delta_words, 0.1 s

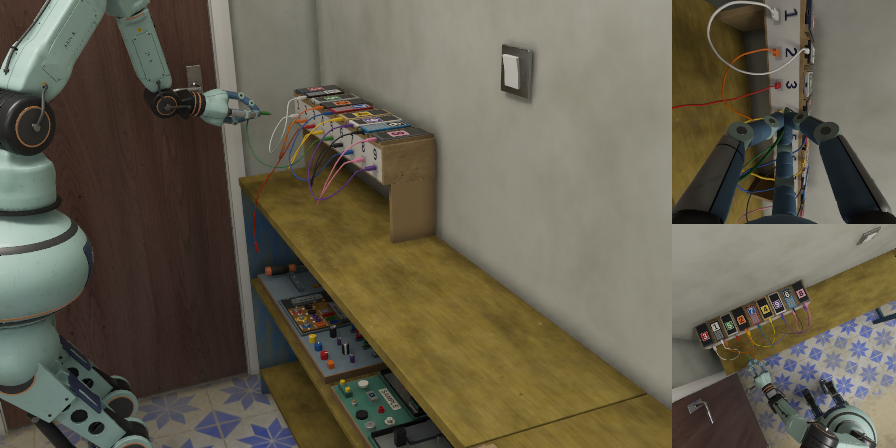R -238 458 1946, 80 29 52, 51 -78 -35, 0, tips 0 -7 148, 6 3 147, -8 5 149. Base. Camera 1460, -2 37 93, 100 5 0

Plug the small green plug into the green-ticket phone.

R right 17 up 3 away 18 tipaway 8 cw 5 tipleft 1 open 1t500509496i492495495m511493494 B500500500
